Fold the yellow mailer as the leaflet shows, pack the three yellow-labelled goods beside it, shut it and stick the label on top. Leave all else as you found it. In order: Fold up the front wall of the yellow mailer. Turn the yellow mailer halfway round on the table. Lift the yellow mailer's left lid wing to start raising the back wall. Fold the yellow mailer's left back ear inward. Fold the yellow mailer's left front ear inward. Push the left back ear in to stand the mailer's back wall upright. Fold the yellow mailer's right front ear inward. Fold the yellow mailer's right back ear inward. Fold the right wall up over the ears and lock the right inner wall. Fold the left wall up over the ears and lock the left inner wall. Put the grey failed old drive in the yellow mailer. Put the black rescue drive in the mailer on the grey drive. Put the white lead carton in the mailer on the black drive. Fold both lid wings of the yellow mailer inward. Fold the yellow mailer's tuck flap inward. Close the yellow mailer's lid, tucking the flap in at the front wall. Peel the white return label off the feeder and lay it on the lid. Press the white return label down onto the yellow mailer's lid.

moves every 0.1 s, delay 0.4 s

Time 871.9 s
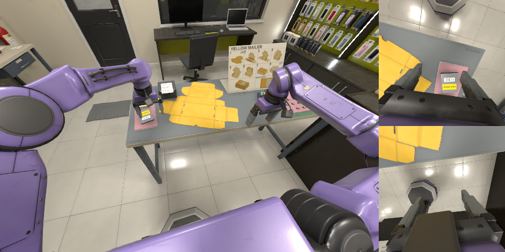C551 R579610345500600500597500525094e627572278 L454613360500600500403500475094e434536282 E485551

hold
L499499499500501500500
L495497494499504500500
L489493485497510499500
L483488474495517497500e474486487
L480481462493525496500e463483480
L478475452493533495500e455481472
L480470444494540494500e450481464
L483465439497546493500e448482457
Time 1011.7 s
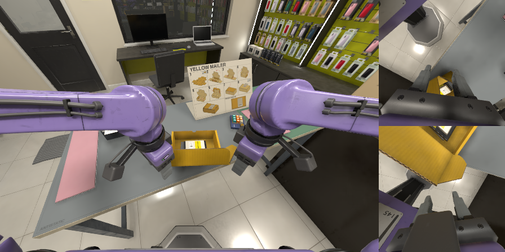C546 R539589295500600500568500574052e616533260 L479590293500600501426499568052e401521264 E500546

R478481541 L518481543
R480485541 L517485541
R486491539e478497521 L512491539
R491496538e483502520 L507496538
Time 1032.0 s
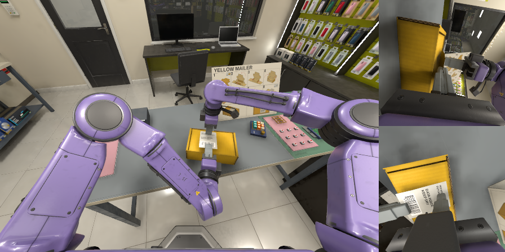C546 R523615348500600500514500599000e589549297 L521611328514514598502401514000e457545298 E500546

L499496500
L499495500
L499496499
L498496492
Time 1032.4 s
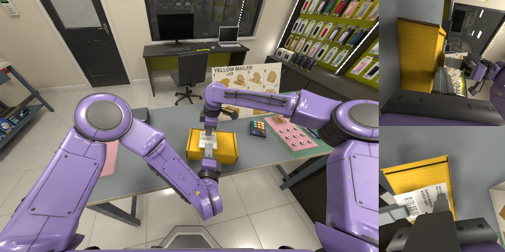C546 R523616348500600500514500599000e589549298 L521611329514514598502401514000e457545298 E500546

L498496484
L497496478
R500502499 L497497478e508497496
R499495497 L498498485e506499497
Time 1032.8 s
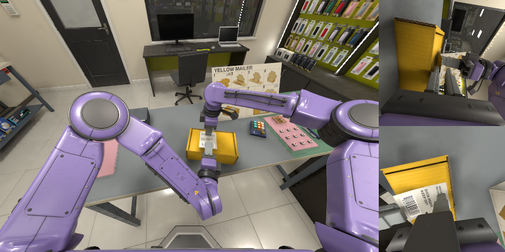C546 R523616348500600500514500599000e589549298 L520609328514514598502401514016e456544298 E500546

R499489492 Le503501499
R497491478e509495493
R496498468
R496509472
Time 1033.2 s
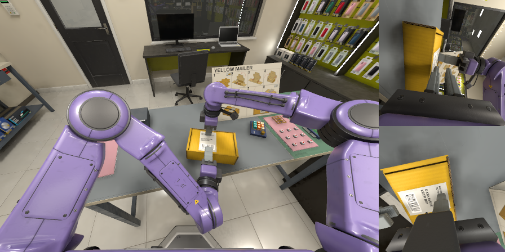C546 R523616348500600500514500599000e589549298 L520608321515514598502401514016e458542296 E500546

R498512486
R499510497
R500504500
R500497498
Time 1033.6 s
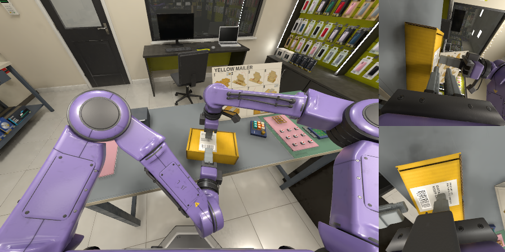C546 R522613342500600500514500599000e592547295 L519608320514514598502401514016e459542296 E500546

R499490492
R497492478
R495498466e509495493
R496508470
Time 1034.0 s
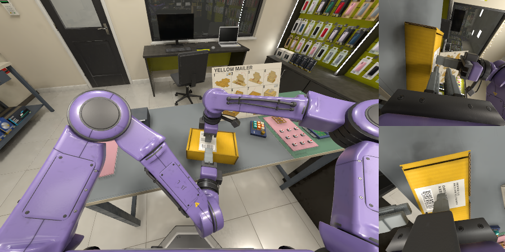C546 R522615338500600500514500599000e592547295 L519608320514514598502401514016e459542296 E500546

R497512485
R499511497
hold
hold
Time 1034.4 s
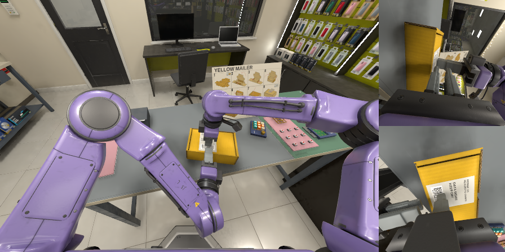C546 R521614330500600500514500599000e594545293 L520608320514514598502401514016e459542296 E500546

hold
hold
L499500502
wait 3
R501492502
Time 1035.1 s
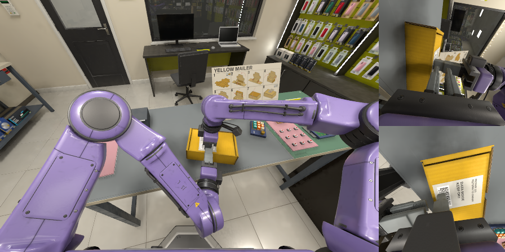C546 R520615328500600501514499599000e595545293 L519608320514514598502401514016e459542296 E500546

R504477503
R517461502
R533456498500500500540e526489476
R549461495500500500540e537497470
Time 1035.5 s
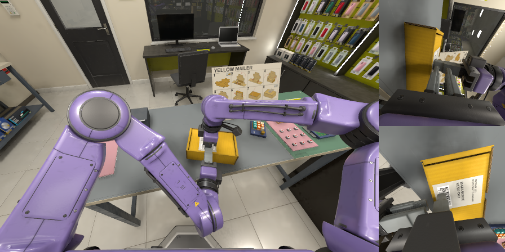C546 R520615328500600500514500599000e595545293 L519608320514514598502401514016e459542297 E500546

R559469495500500500540e542504467 L501499500498499501540
R563476495500500500523e542508464 L500491501488499502540
R564480494e539511463 L499481501476499504532
R563481493e535514463 L496469501463500505500e430498508
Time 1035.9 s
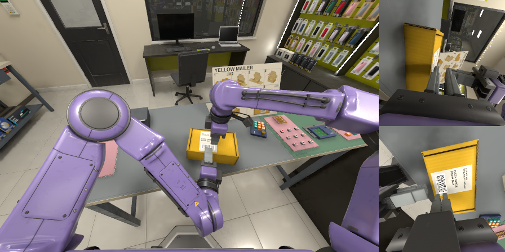C546 R528602328500600500514500599022e599541288 L519608320514514598502401514016e459542296 E500546

R562482493e531516464 L491464501455500506500e428504505
R554485494 L482465504451500507500e433510502
R543489495 L473472505449501507500e445513499
R526493498 L465480506450501506500e457513498
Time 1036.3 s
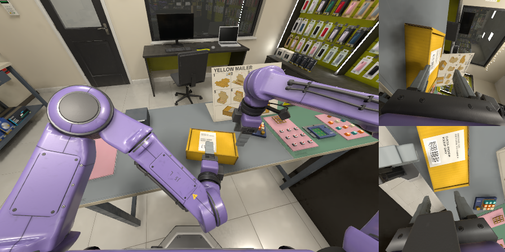C546 R550594326499600501514499599060e614544275 L519604320512533594505405532056e451541297 E500546

L461485505453501505500e469510497
R502499500 L465489504468500504500e477506496
L472493503
L484497501
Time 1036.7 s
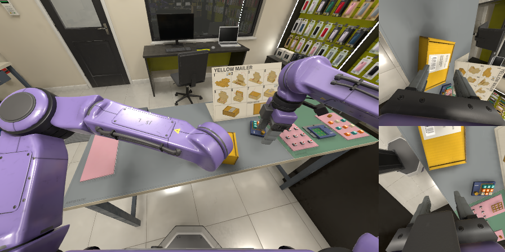C546 R568588324499600501514499599060e624549264 L512592321507581558512442580060e426543299 E500546

L493499500
hold
hold
hold
